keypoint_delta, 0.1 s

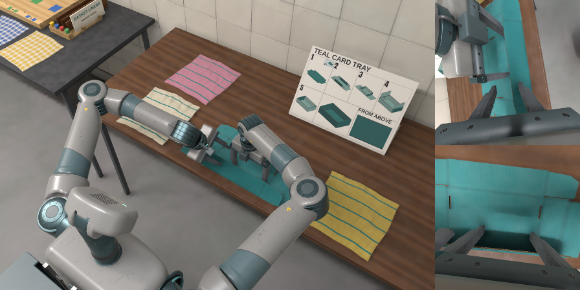R 74 1242 897, 0 100 0, 78 0 -62, 127. L -26 1193 948, 46 84 30, -50 52 -69, 61. Base. Camera 1257, -3 77 64, 100 4 0

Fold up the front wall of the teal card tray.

R498506500497502499506497496 L498493500491501485491517484 B500500500
